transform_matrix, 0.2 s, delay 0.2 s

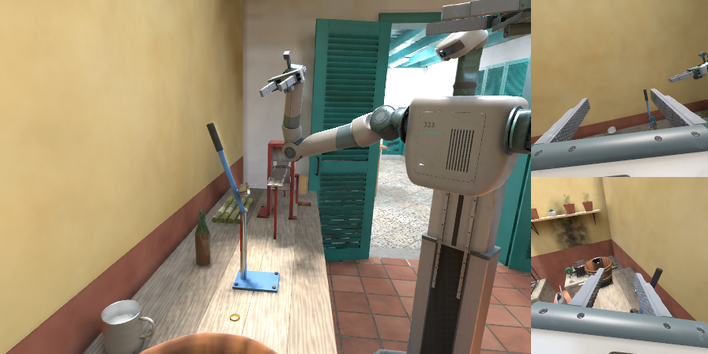R 454 -465 686, 85 43 -30, 37 -90 -25, 64. L 453 82 812, 60 -80 -8, -80 -60 1, 128. Camera 1174 420 640, -60 -76 -23, -79 62 2
right matrix: 0.374 0.370 0.850 0.454 -0.100 -0.895 0.434 -0.465 0.922 -0.247 -0.297 0.686; gripper: 0.064
left matrix: 0.056 -0.802 0.595 0.453 -0.060 -0.598 -0.799 0.082 0.997 0.008 -0.082 0.812; gripper: 0.128

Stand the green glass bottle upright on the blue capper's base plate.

right matrix: 0.513 0.122 0.850 0.535 -0.162 -0.958 0.235 -0.509 0.843 -0.258 -0.472 0.600
left matrix: 0.054 -0.802 0.595 0.453 -0.059 -0.598 -0.799 0.082 0.997 0.008 -0.080 0.811
